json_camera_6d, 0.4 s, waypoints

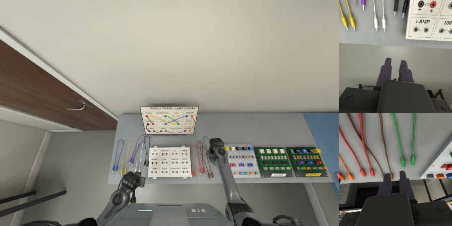R 335 364 871, 13 78 61, 97 -24 10, 19. L -191 436 725, -3 52 86, 99 13 -4, 19. Base. Head 0 69. Camera 1016, 0 -36 -93
{"right": {"position": [0.335, 0.364, 0.871], "rotation": [-0.220, -0.574, 0.789, 0.966, -0.238, 0.097], "gripper": 0.019}, "left": {"position": [-0.191, 0.436, 0.725], "rotation": [0.133, -0.847, 0.515, 0.991, 0.129, -0.044], "gripper": 0.019}, "base": [0.000, 0.000, 0.000], "head": [-0.001, 1.200]}

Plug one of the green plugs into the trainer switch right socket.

{"right": {"position": [0.352, 0.359, 0.897], "rotation": [-0.227, -0.528, 0.818, 0.960, -0.261, 0.098], "gripper": 0.019}, "left": {"position": [-0.191, 0.437, 0.725], "rotation": [0.133, -0.846, 0.516, 0.991, 0.129, -0.044], "gripper": 0.019}, "base": [0.000, 0.000, 0.000], "head": [-0.001, 1.200]}
